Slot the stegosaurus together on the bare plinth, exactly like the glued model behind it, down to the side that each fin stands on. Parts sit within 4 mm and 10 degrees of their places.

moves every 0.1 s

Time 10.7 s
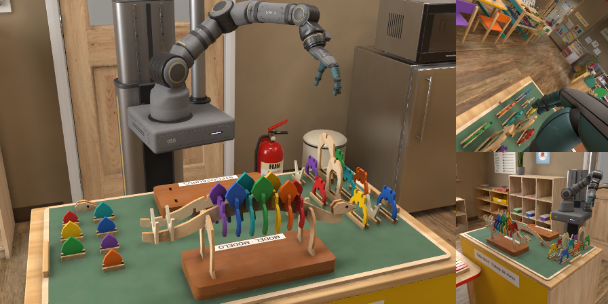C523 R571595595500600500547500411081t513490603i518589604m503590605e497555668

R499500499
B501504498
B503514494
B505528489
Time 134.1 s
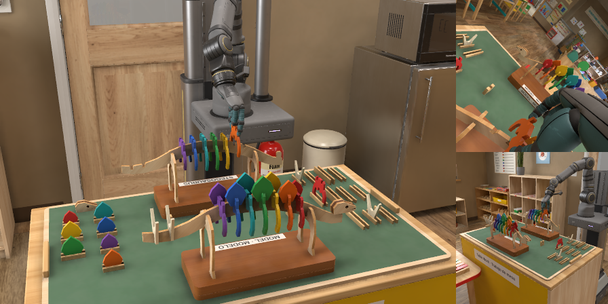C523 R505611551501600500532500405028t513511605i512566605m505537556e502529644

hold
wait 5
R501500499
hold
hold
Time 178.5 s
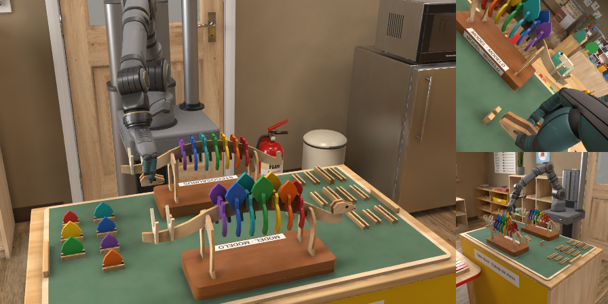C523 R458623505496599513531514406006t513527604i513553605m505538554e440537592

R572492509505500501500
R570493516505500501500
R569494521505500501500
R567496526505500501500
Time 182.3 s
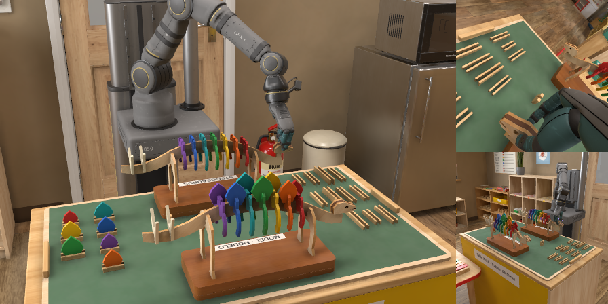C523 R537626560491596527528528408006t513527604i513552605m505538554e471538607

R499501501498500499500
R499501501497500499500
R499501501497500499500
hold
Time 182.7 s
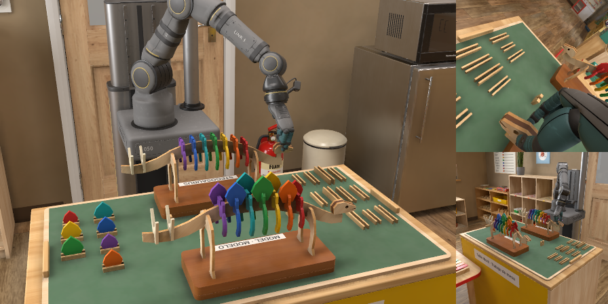C523 R537626561492597524529526408006t513527604i513552605m505538554e470538608

hold
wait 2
R499497499
R499494499
R499494499
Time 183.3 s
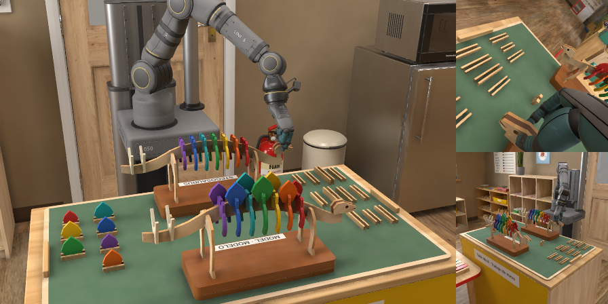C523 R537626561492597524529525408006t513527604i513552605m505538554e470537609

hold
hold
hold
R500500498501500500500
R500501498502500500500
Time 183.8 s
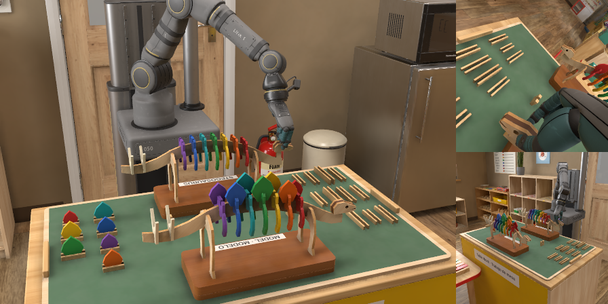C523 R537625561492597524529525408006t513527604i513552605m505538554e470537609

R500502498
R499502499
hold
R499501500
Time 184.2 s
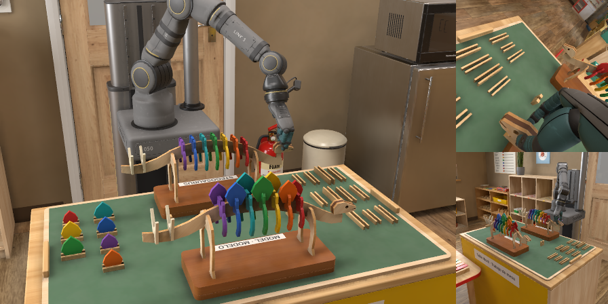C523 R537625560492596526529527408006t513527604i513552605m505538554e470538608

hold
R499500501
R499501501499500500500
R499501501497500499500
hold
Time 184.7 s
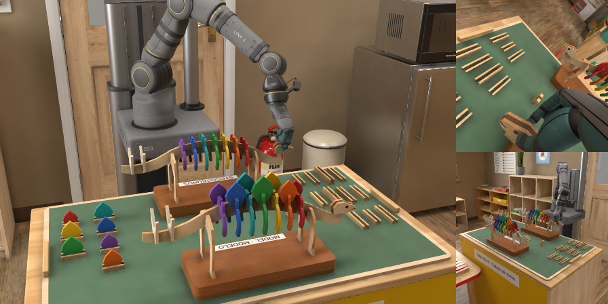C523 R537626561492597525529526408006t513527604i513552605m505538554e470538608

hold
hold
hold
R499497500
R499494500
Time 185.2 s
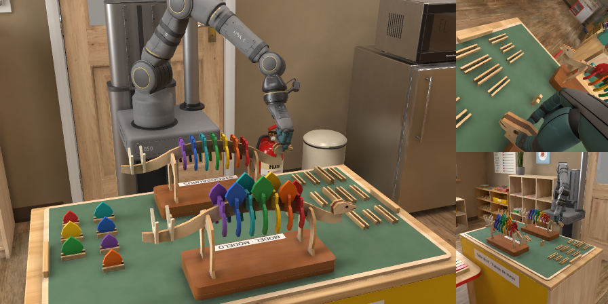C523 R537626561493597523529524407006t513527604i513552605m505538554e470537609

hold
R499496499
R499498499
hold
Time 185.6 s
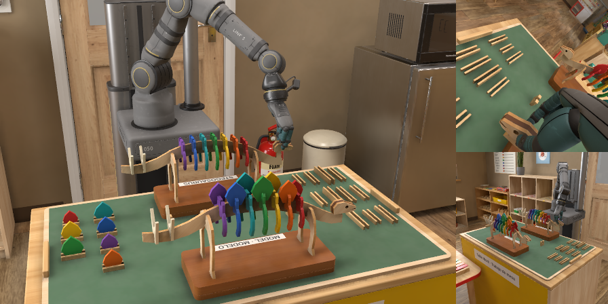C523 R537625561493597523529524407006t513527604i513552605m505538554e469537609

hold
R500499498502500500500
R500499497503499501500
R500500497
R500502498
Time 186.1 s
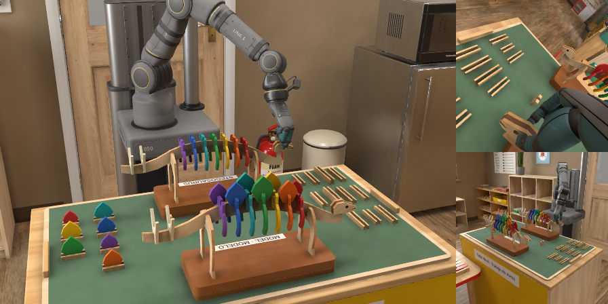C523 R537624560492596525529526408006t513527604i513552605m505538554e470537608

R499503499501500500500
R499503499
R499502500
R499501501
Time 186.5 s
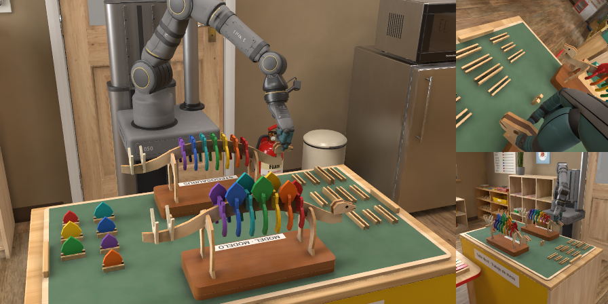C523 R537625560492596526529527408006t513527604i513552605m505538554e470538608

hold
hold
R499500501498500499500
R499501501497500499500
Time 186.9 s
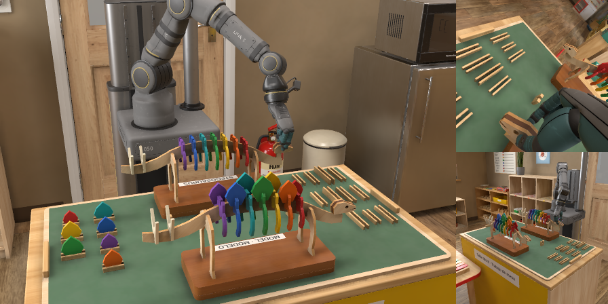C523 R537626560492596526529527408006t513527604i513552605m505538554e470538608

R499501501497500499500
hold
hold
hold
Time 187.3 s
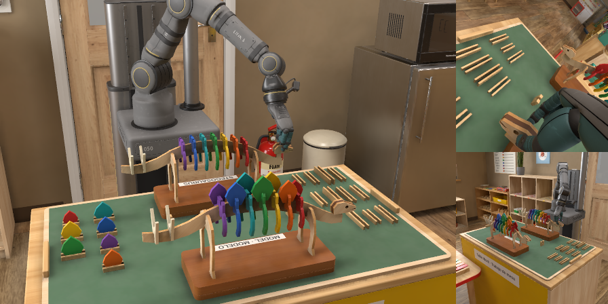C523 R537626561493597523529524407006t513527604i513552605m505538554e470537609

R499499501496500499500
R498499502491500498500
R498500503487500497500
R498502503485500496500
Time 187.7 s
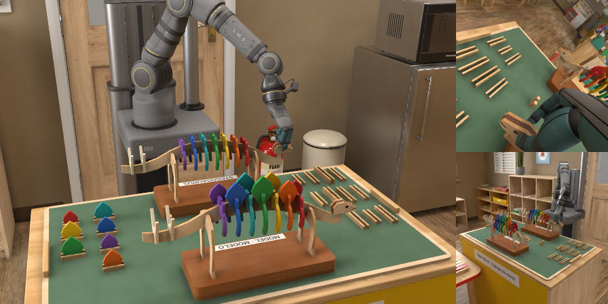C523 R537626561494598518529519406006t513527604i513552605m505538554e469536611

R498504504485500495500
R498505504487500495500
R498506503490500496500
R499506502
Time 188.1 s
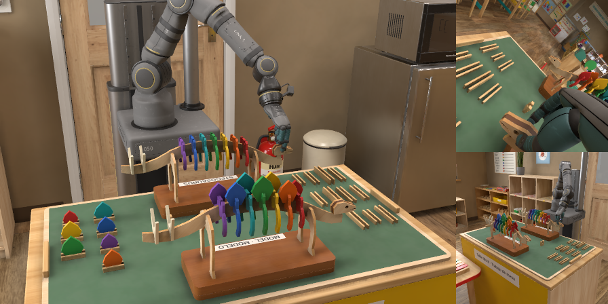C523 R536628562500600501530501405006t513527604i513552605m505538554e469535616

R499504500496500499500
hold
hold
hold
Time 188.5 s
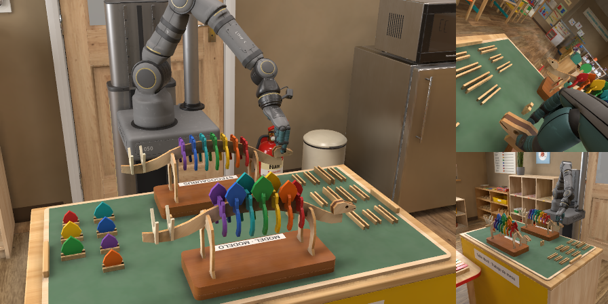C523 R536629562501600498530498405006t513527604i513552605m505538554e470536617

hold
R499500500
R499500501
hold
hold
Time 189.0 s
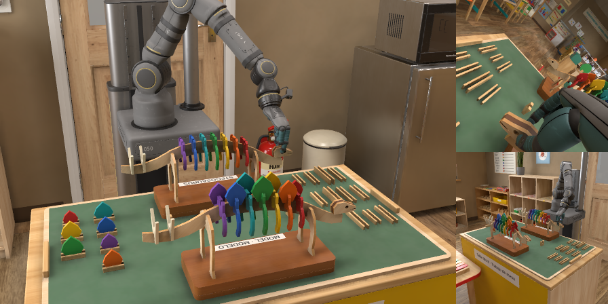C523 R536629562501600498530497405006t513527604i513552605m505538554e470536618

hold
R499499499501500499500t500504499i501494498
Rt500501500i500498500
Rt500499500i500501500
R499499500500500500500t500499500i500502500
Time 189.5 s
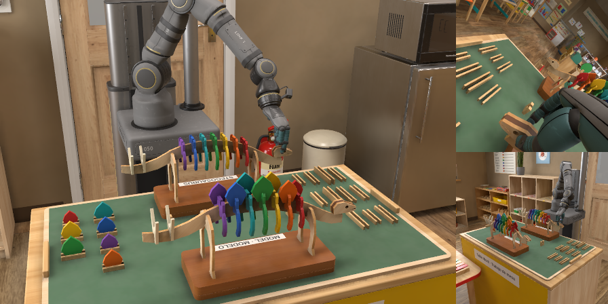C523 R536629562501600498530498405007t513526604i513553605m505538554e470535617

Rt500498500i500502500
Rt500498500i500503500
R500495499t500497500i500503500
R500490499t500497500i500503500m500498503
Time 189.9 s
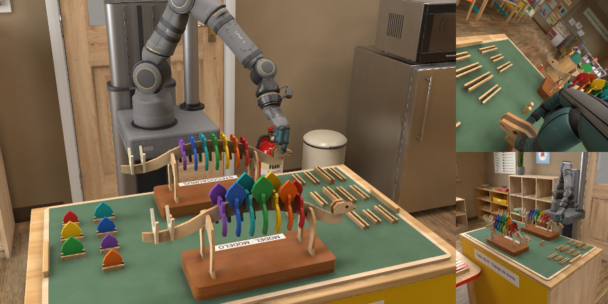C523 R536629562501600498530498405011t512523604i513556605m505538554e470535618

R499484499m500499503
R498480498t500503500i499497500m500499507
R494478493t501503500i500498500m500500506
R488478486t501507499i501494499m500500502
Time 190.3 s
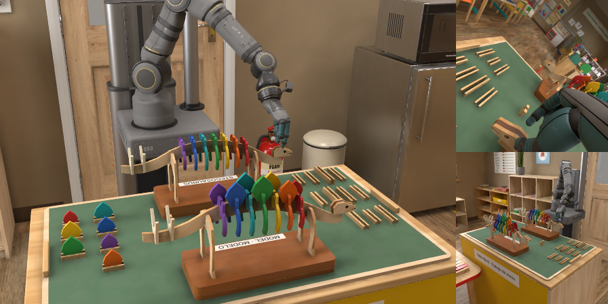C523 R536623562501600498530498405010t513524604i513556605m505536561e466534618

R476477474t500499500i500499500m500501502
R465477464t500502499i500496499m500501500
R455479457t500499500i499500500m500500501
R449482455t500501500i500498500
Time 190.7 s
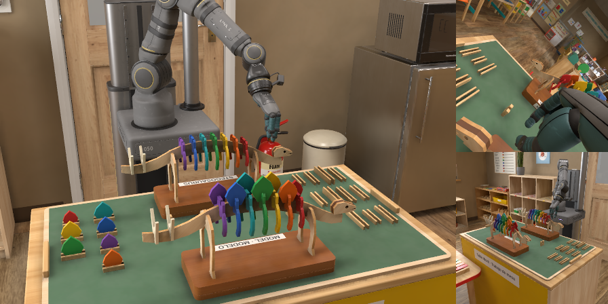C523 R527616552501600498530498405006t513526604i513553605m505537562e459531616

R445485455500499500500t500504499i501495499m500500498
R442488456t500505499m500500497
R440491458t500499500i500501500m500500501
R438494459t500501500i500499500m500500501
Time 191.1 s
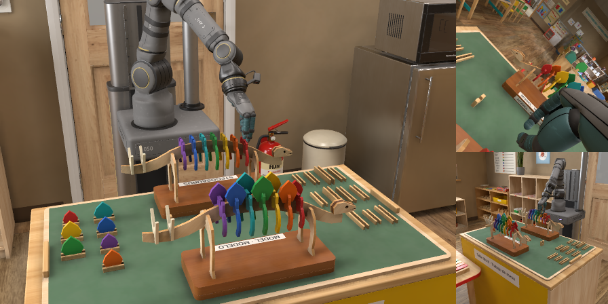C523 R509612538501600498531498405002t513529603i514549604m505536560e452530615

R437498462500500501500t500497501i499504501m500500502
R435500464
R434503467
R433505469500499500500
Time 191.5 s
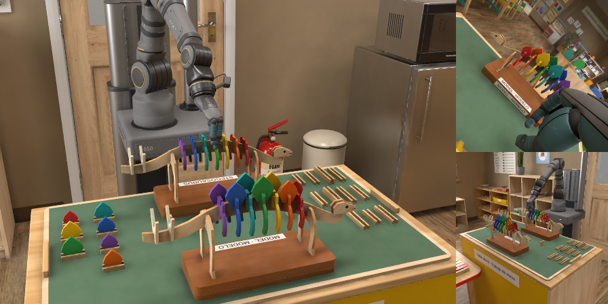C523 R492612528501600499531498405005t513527604i513553605m505536562e448529614

R432508472
R432510474
R431513477500499501500
R431515480
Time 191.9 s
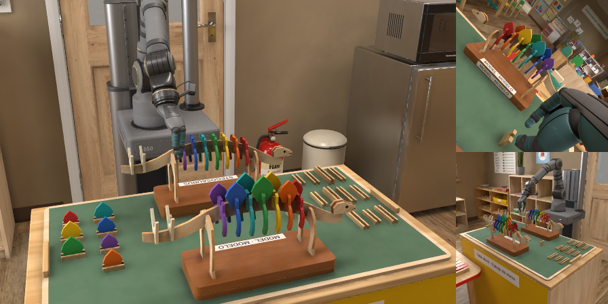C523 R468615518501600499531499405006t513526604i513553605m505536562e445530610

R431517483
R431519485
R432522488500499500500
R432524490
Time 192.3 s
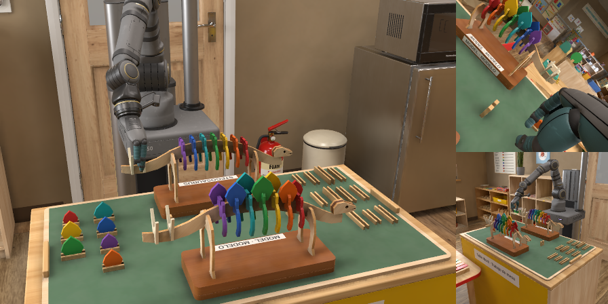C523 R446621513501600499532499405006t513526604i513553605m505536562e441532602

R432527493
R433529495
R434532498
R436535500
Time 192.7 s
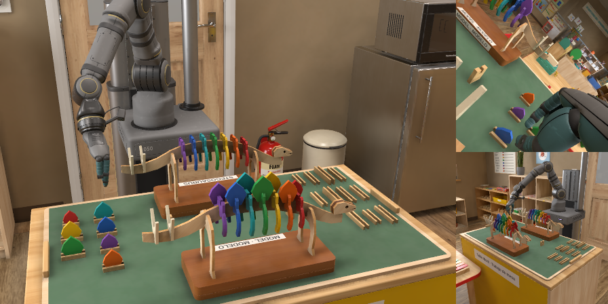C523 R425630510501600499532499405006t513526604i513553605m505536562e433536594

R440538503e473522474
R446539505e473523476
R459536505
R471530504
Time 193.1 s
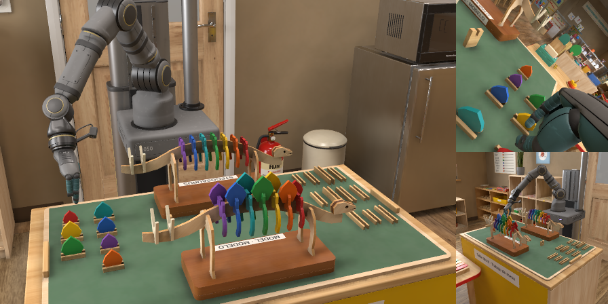C523 R407642511501600499532499405006t513526604i513553605m505536562e425543586

R485520502
hold
hold
hold
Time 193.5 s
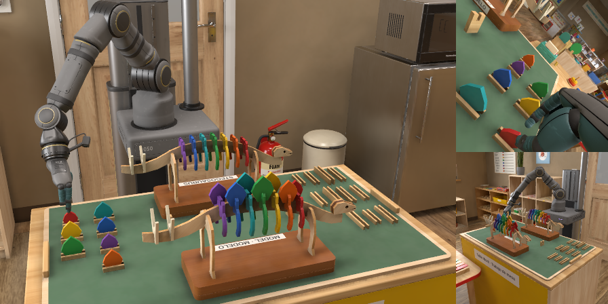C523 R403647512501600499532499405006t513526604i513553605m505536562e422546584

R500500500501500500500
hold
hold
hold
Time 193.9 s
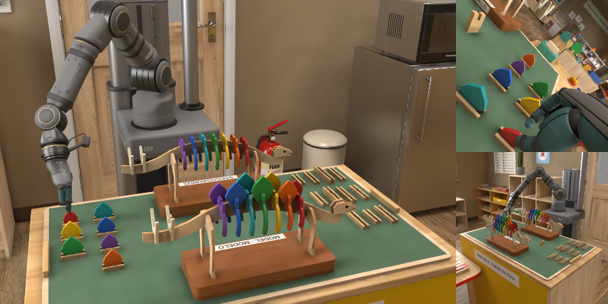C523 R403647512501600500532500405006t513526604i513553605m505536562e422546584

hold
hold
hold
R501500500
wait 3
R501506500
R501512500t500501500i500498500
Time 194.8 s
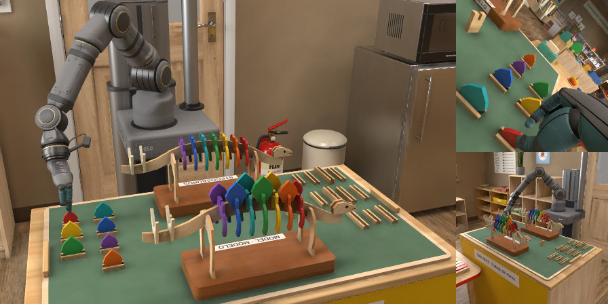C523 R404647512501600500532500405006t513526604i513553605m505536562e422546584

R501516500t500504500i500496500
R500515499
Ri501496500
R500505500t500503500i501496500
